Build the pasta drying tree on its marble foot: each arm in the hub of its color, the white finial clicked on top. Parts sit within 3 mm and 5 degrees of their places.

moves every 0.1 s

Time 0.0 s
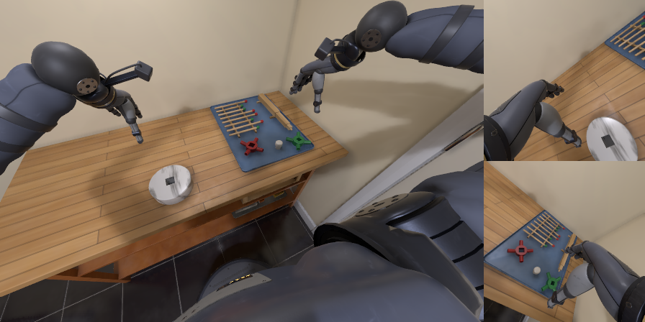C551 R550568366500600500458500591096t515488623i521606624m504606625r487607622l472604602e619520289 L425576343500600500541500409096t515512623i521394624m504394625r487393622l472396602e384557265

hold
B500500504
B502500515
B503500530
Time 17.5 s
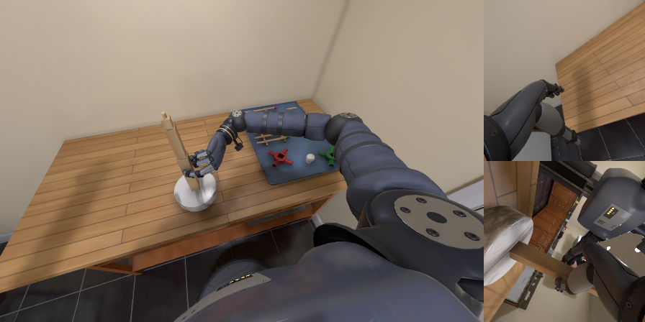C551 R461598321406519471529498404026t515526625i521567626m504567626r490540566l479539560e571574335 L371568262500600500541500409096t515512623i521394624m504394625r487393622l472396602e381543163

hold
R500501499
hold
hold
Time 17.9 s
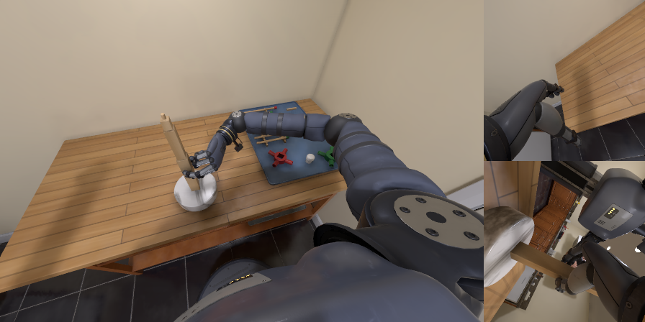C551 R460598321406519471529498404026t514526625i521567626m504567626r490540566l479539560e570574335 L371568262500600500541500409096t515512623i521394624m504394625r487393622l472396602e381543163

hold
R501500501t500503500i500498500m500498500
R502500501t501500500i501500500m500499500
R503500501t500499500i500502500m500502500
R504499501t500498500i499503500m500503500
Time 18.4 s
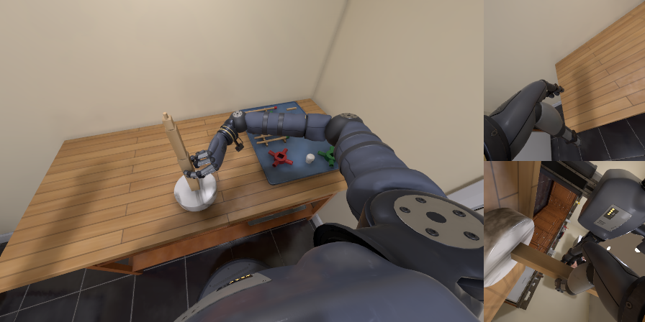C551 R461598321406520471529498404030t514524625i521568626m504568627r490540566l479539560e571574335 L371568262500600500541500409096t515512623i521394624m504394625r487393622l472396602e381543163

R508498504t500497500i499504500m500504500
R513497507t500493499i500508499m500507499
R517496510t501487499i502514499m501514499
R519495511499501500500t501485499i502516499m501515499
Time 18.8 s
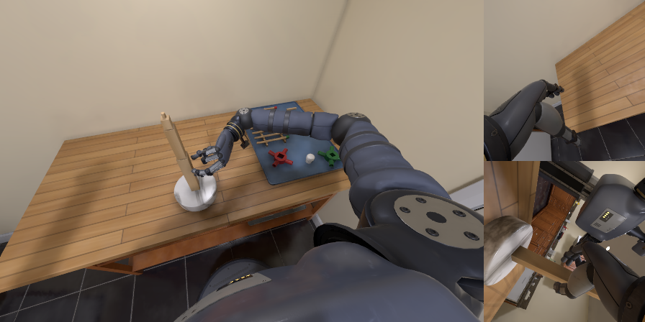C551 R467597325406520471529498404052t515514625i522580626m505580626r490540566l479539560e575573334 L371568262500600500541500409096t515512623i521394624m504394625r487393622l472396602e381543163

R519496512493504499500i502510500m501511500
R518497513488508497500t500495500m501505500
R518497512485510497500i501501500m501501500
R518498510484511497500
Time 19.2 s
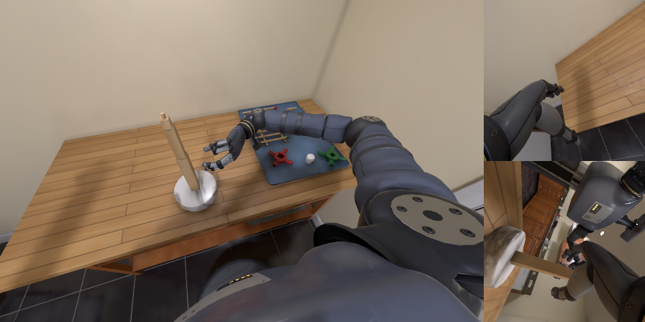C551 R475595330404519480516479404066t515506624i523587626m506587626r490540566l479539560e583573331 L371568262500600500541500409096t515512623i521394624m504394625r487393622l472396602e381543163

R517499509485511497500e521498490
R517499509485511497500
R517499508485511497500
R516499507484511497500
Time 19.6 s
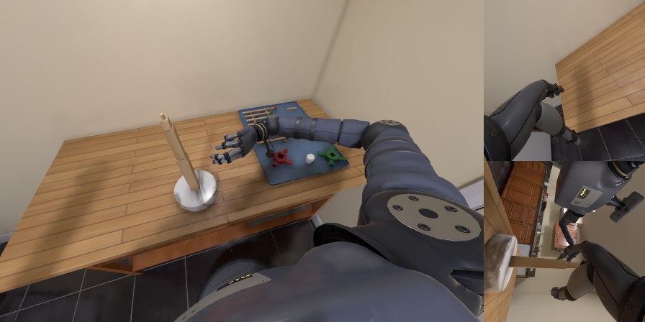C551 R483595334402520492499457410066t515506624i523587626m506587626r490540566l479539560e592573325 L371568262500600500541500409096t515512623i521394624m504394625r487393622l472396602e381543163

R516499507484511498500
R516499506485511498500
R516499506485511497500
R515500506485511497500
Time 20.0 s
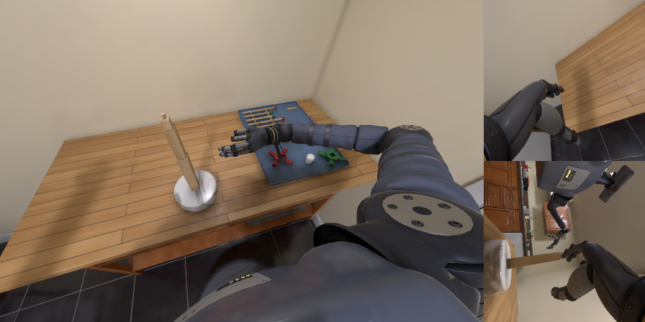C551 R489595338403523503483438424066t515506624i523587626m506587626r490540566l479539560e601572319 L371568262500600500541500409096t515512623i521394624m504394625r487393622l472396602e381543163

R515500506485511498500
R514500506484511498500
R514500506484511498500
R514500506485511498500
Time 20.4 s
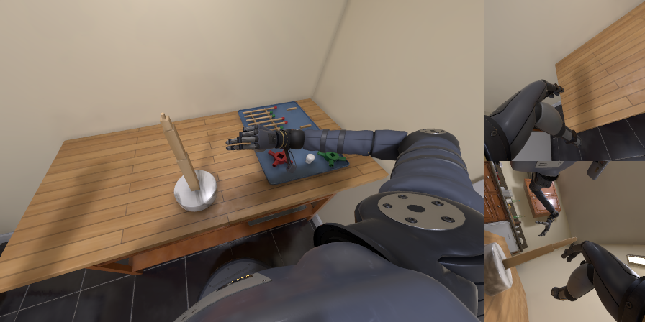C551 R496595341405528513469422445066t515506624i523587626m506587626r490540566l479539560e608569313 L371568262500600500541500409096t515512623i521394624m504394625r487393622l472396602e381543163

R514500505485511498500
R513500505485511498500
R513501505485511498500
R513501505484510498500
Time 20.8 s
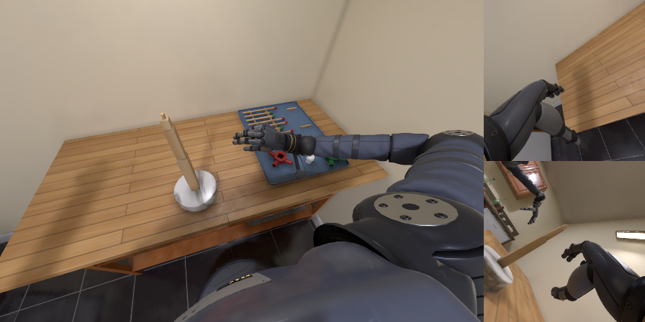C551 R502596343409535521460414470066t515506624i523587626m506587626r490540566l479539560e614565307 L371568262500600500541500409096t515512623i521394624m504394625r487393622l472396602e381543163

R513501506484510498500
R513501506485511497500
R513500505485511497500
R513500505484511498500
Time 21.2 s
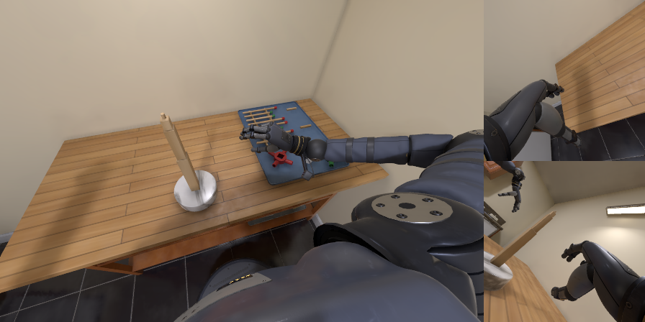C551 R508596346414544526454411498066t515506624i523587626m506587626r490540566l479539560e619560302 L371568262500600500541500409096t515512623i521394624m504394625r487393622l472396602e381543163

R513501506484510498500
R513502506485510497500
R514501506484510497500
R514501506484510497500
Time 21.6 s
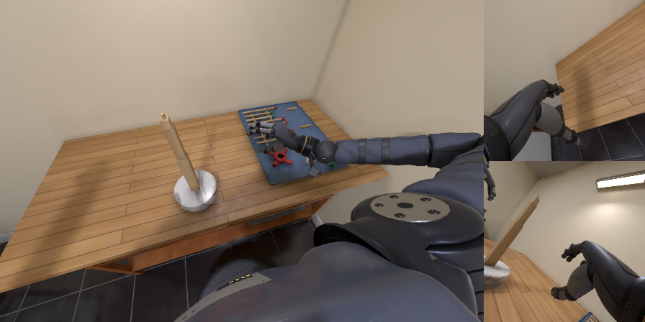C551 R514597349420554526452416527066t515506624i523587626m506587626r490540566l479539560e622554297 L371568262500600500541500409096t515512623i521394624m504394625r487393622l472396602e381543163

R515501506484510497500
R515501506484510497500
R516501507484510497500
R516501507484509496500
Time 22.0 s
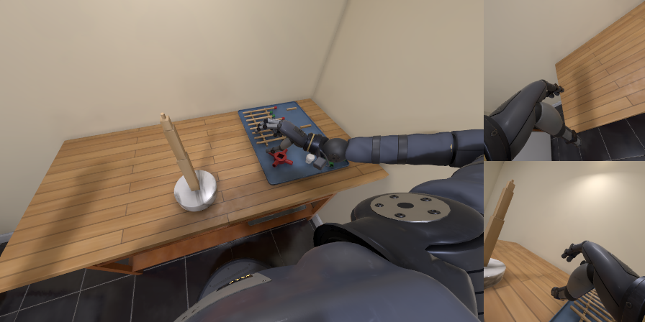C551 R521598351427564523455429553066t515506624i523587626m506587626r490540566l479539560e625548292 L371568262500600500541500409096t515512623i521394624m504394625r487393622l472396602e381543163

R517501507484509496500
R517502507484509497500
R518502507484509497500
R518502508484509496500e504493488
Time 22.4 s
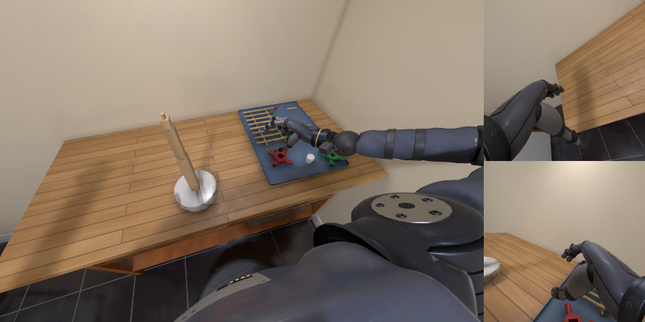C551 R529600354433572516460447575066t515506624i523587626m506587626r490540566l479539560e626543287 L371568262500600500541500409096t515512623i521394624m504394625r487393622l472396602e381543163

R518503508484509496500
R518504507483509496500
R517505507483509496500
R516506507484509496500
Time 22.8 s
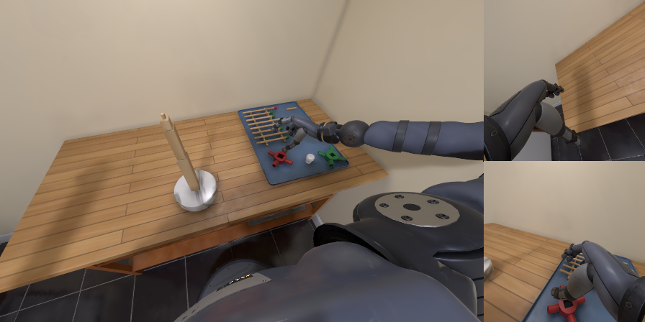C551 R536602357438578505469470590066t515506624i523587626m506587626r490540566l479539560e627541283 L371568262500600500541500409096t515512623i521394624m504394625r487393622l472396602e381543163

R516508507484509496500
R515510507484509496500
R511511505486508497500
R507510503490507497500
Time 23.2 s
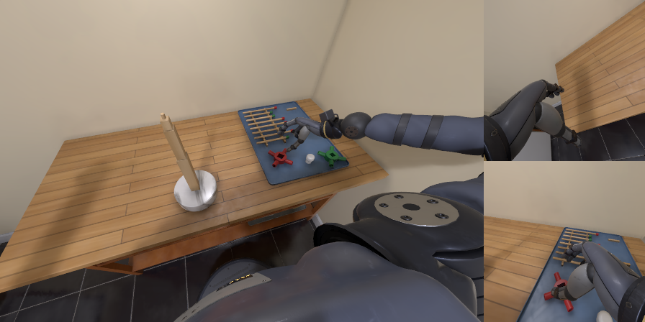C551 R542606359442581494480492598066t515506624i523587626m506587626r490540566l479539560e627541284 L371568262500600500541500409096t515512623i521394624m504394625r487393622l472396602e381543163

R504508502493505498500
R502506501495503499500
R500504501497502499500
R500503500498501499500
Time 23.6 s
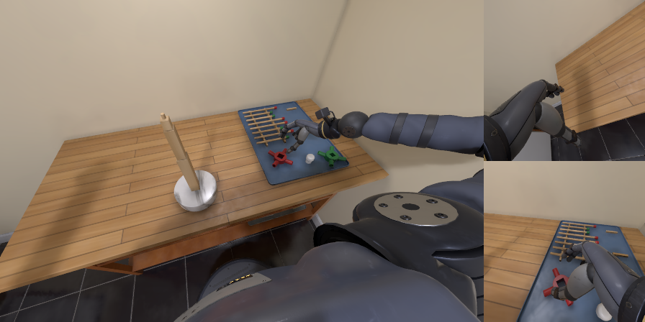C551 R543609359443582491484499599066t515506624i523587626m506587626r490540566l479539560e627542286 L371568262500600500541500409096t515512623i521394624m504394625r487393622l472396602e381543163

R500501500
hold
hold
R500500500
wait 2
R500502500 L500502500e500503499
R500509500e500507500 L500509500e500510500
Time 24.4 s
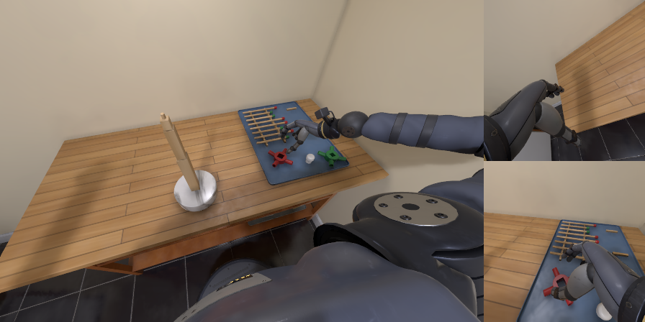C551 R543609359443582491484500599066t515506624i523587626m506587626r490540566l479539560e627542286 L371568262500600500541500409096t515512623i521394624m504394625r487393622l472396602e381543163

R500517500e500515500 L500517500e500518500
R500521500e500521500 L500521500e500523500
R500519500e500520499 L500519500e499521500
R500513500e500514499 L500513500e499514500
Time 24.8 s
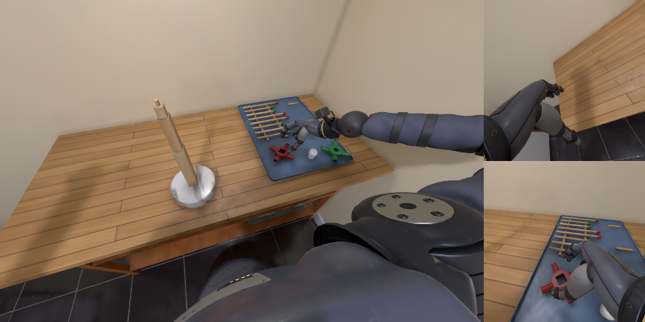C551 R543609359443582491484500599066t515506624i523587626m506587626r490540566l479539560e627541286 L371568262500600500541500409096t515512623i521394624m504394625r487393622l472396602e381543163

Le500505500
R500501500
hold
hold
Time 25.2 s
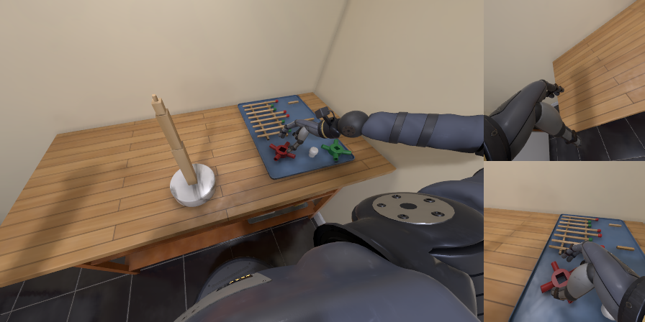C551 R543609359443582491484500599066t515506624i523587626m506587626r490540566l479539560e627541286 L371567262500600500541500409096t515512623i521394624m504394625r487393622l472396602e380543163

hold
R500512499
R500523499
R500525499
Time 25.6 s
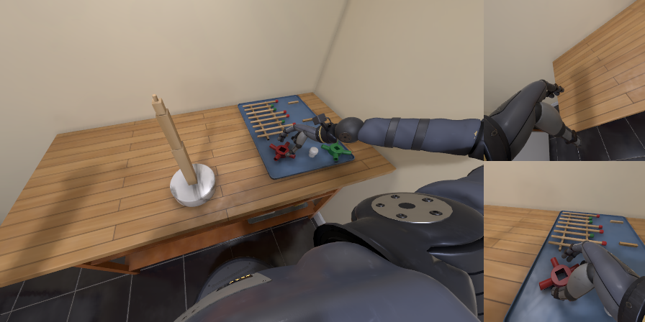C551 R543615359443582491484500599066t515506624i523587626m506587626r490540566l479539560e626543288 L371568262500600500541500409096t515512623i521394624m504394625r487393622l472396602e381543163

R500520500
R501513500
R500507500
R500503500
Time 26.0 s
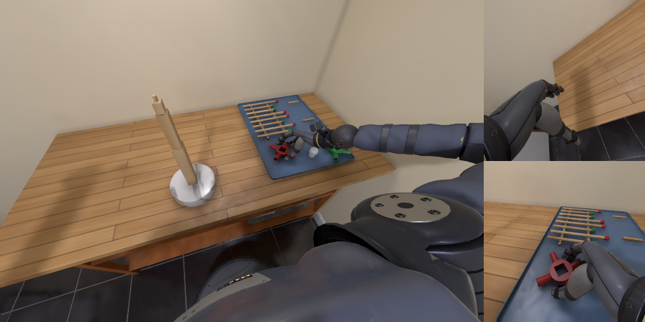C551 R543620359443582491484500599066t515506624i523587626m506587625r490540566l479539560e626545290 L371567262500600500541500409096t515512623i521394624m504394625r487393622l472396602e381543163

hold
hold
Rt502513500i498491500m498500500
Rm497493500
Ri498492500
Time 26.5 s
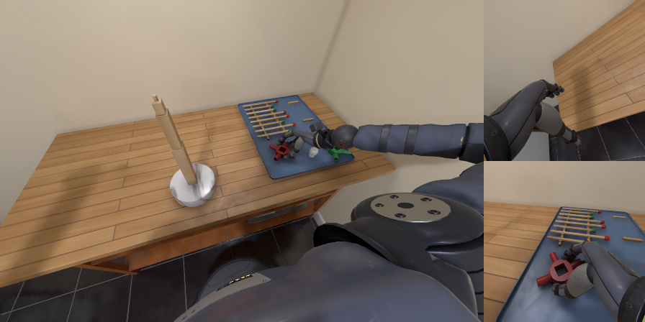C551 R543620359443582491484500599053t516515625i522581626m505586625r490540566l479539560e626545290 L371568262500600500541500409096t515512623i521394624m504394625r487393622l472396602e381543163

Rt501505500i499493500 L500500500
Rt501507499i499492499
hold
Rt501508499m499499500
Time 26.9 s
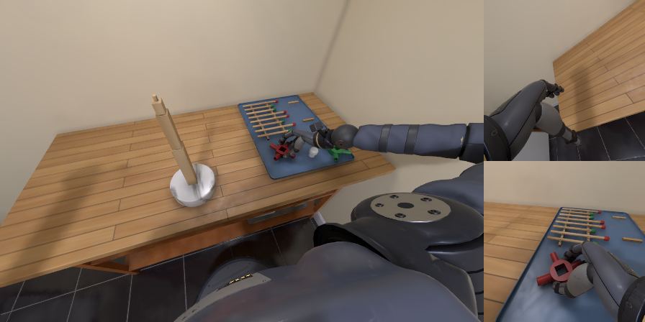C551 R543620359443582491484499599049t516517624i521579626m504582625r490540566l479539560e626545290 L370568262500600500541500409096t515512623i521394624m504394625r487393622l472396602e381543163

hold
hold
R500500499
R500499499
R500494499
